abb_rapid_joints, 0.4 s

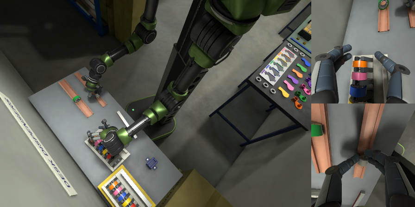R joints -17 -3 85 19 -45 150, 470 -78 879, 0 0 -100, -79 -61 0, 13, tips 0 -16 144, 12 11 145, -12 18 147. L joints 17 4 80 37 -102 -16, 531 190 954, 55 -54 -64, -83 -36 -42, 54, tips 0 36 145, 12 -35 147, -12 -35 147. Torso joints 828. Base. Camera 483 514 1916, -32 -34 -89, -90 39 17
T_ROB_R: MoveAbsJ [-16.7,-3.5,84.6,18.6,-44.7,150.4], vmax, fine, tool0;
T_ROB_R: g_MoveTo 13.5;
T_ROB_R: Set_thumb [0.0,-16.1,144.3];
T_ROB_R: Set_index [11.5,11.0,144.6];
T_ROB_R: Set_middle [-11.5,17.9,146.9];
T_ROB_L: MoveAbsJ [16.5,4.1,80.2,36.7,-102.2,-16.4], vmax, fine, tool0;
T_ROB_L: g_MoveTo 54.2;
T_ROB_L: Set_thumb [0.0,36.4,145.2];
T_ROB_L: Set_index [11.5,-34.8,146.5];
T_ROB_L: Set_middle [-11.5,-35.0,146.8];
Set_torso [827.9];
Set_base [0.0,0.0,0.0];

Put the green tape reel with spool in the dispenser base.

T_ROB_R: MoveAbsJ [-10.9,-3.2,89.8,17.7,-52.1,151.0], vmax, fine, tool0;
T_ROB_R: g_MoveTo 0.0;
T_ROB_R: Set_thumb [0.0,-10.6,142.5];
T_ROB_R: Set_index [11.5,10.7,144.3];
T_ROB_R: Set_middle [-11.5,7.6,143.7];
T_ROB_L: MoveAbsJ [0.7,5.8,77.3,40.6,-93.8,-4.7], vmax, fine, tool0;
T_ROB_L: g_MoveTo 54.6;
T_ROB_L: Set_thumb [0.0,35.9,145.2];
T_ROB_L: Set_index [11.5,-34.4,146.6];
T_ROB_L: Set_middle [-11.5,-34.6,146.8];
Set_base [0.0,0.1,0.0];
